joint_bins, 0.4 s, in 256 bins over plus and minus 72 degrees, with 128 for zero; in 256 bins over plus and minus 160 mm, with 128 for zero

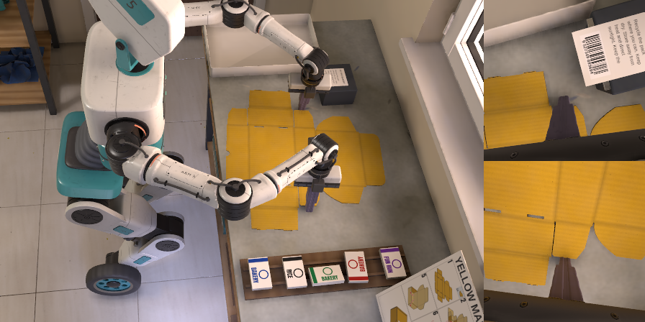R joints 94 32 -98 70 89 -91 -49, 571 -259 18, -1 -15 -99, 100 -6 0, 0. L joints 94 11 -98 54 -89 92 -49, 591 125 18, 1 15 -99, 100 -4 0, 0. Torso joints 210. Base. Camera 203 -1147 1613, 9 55 -83, 100 -5 7

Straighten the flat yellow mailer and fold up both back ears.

130 128 129 127 130 126 127 0 130 129 130 128 130 129 127 0 128 128 128 128
